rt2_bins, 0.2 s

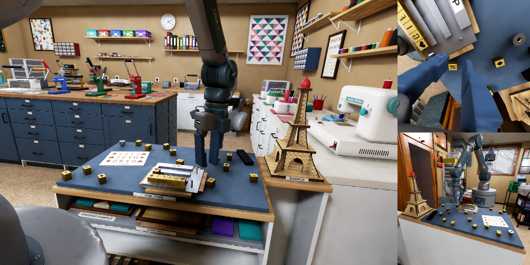R 541 -93 82, -2 2 -100, 87 -50 -3, 30. Base. Camera 11 -259 340, 89 35 -30, 38 -92 3

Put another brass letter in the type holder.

0 142 85 127 127 127 74 171 128 128 128
